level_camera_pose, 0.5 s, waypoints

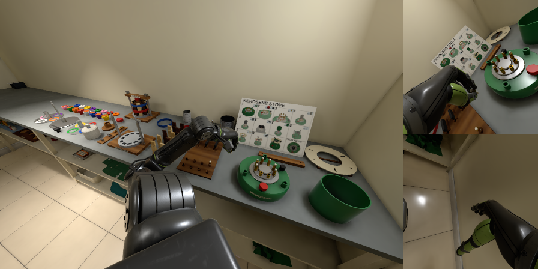R 318 926 -305, -1 97 -22, 88 12 46, 96, tips 15 -12 123, 21 106 124, 4 106 125, -13 107 122, -28 104 102. L 131 401 461, 21 97 16, -77 26 -58, 4, tips 16 -36 124, 23 -54 125, 6 -54 125, -10 -43 56, -22 -42 51. Base. Head 66 35. Camera 1437, 0 57 82, 100 0 0
R580731174499597478588512546096t500500500i500500500m500500500r500500500l500500500 L533600365521597516423526442004t500500500i500500500m500500500r500500500l500500500 B500500500 E500500

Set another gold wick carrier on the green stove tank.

L561600352519598509411521459000t499488496i499504499m500507497r500500499
